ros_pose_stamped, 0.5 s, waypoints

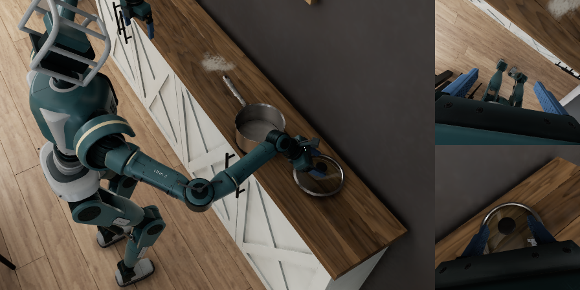R 651 -525 1004, 66 -33 -68, -46 -89 -1, 75. L 362 213 1175, 0 0 -100, 34 -94 0, 110. Camera -89 -1110 2298, 30 51 -80, 86 -51 0
right_pose: {position: {x: 0.6513, y: -0.5246, z: 1.0039}, orientation: {x: 0.891, y: -0.217, z: 0.390, w: 0.089}}
right_gripper: {position: 0.0751}
left_pose: {position: {x: 0.3620, y: 0.2126, z: 1.1755}, orientation: {x: 0.985, y: 0.173, z: 0.000, w: 0.002}}
left_gripper: {position: 0.1100}

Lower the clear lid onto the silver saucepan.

right_pose: {position: {x: 0.6681, y: -0.5279, z: 0.9741}, orientation: {x: 0.890, y: -0.217, z: 0.391, w: 0.088}}
right_gripper: {position: 0.0639}
left_pose: {position: {x: 0.3617, y: 0.2128, z: 1.1756}, orientation: {x: 0.985, y: 0.172, z: 0.000, w: 0.002}}
